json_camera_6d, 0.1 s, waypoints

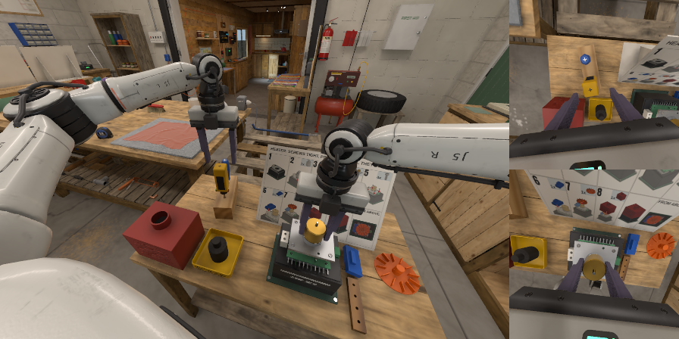R 153 158 435, 0 79 61, 96 18 -23, 49. L -112 -35 561, 1 80 61, 100 4 -6, 76. Base. Camera 576, 0 -79 -61
{"right": {"position": [0.153, 0.158, 0.435], "rotation": [0.292, -0.585, 0.757, 0.956, 0.181, -0.229], "gripper": 0.049}, "left": {"position": [-0.112, -0.035, 0.561], "rotation": [0.076, -0.604, 0.794, 0.997, 0.042, -0.064], "gripper": 0.076}, "base": [0.000, 0.000, 0.000]}

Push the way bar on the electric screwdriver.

{"right": {"position": [0.153, 0.158, 0.434], "rotation": [0.292, -0.585, 0.757, 0.956, 0.181, -0.230], "gripper": 0.039}, "left": {"position": [-0.120, -0.031, 0.572], "rotation": [0.062, -0.611, 0.789, 0.998, 0.041, -0.047], "gripper": 0.076}, "base": [0.000, 0.000, 0.001]}
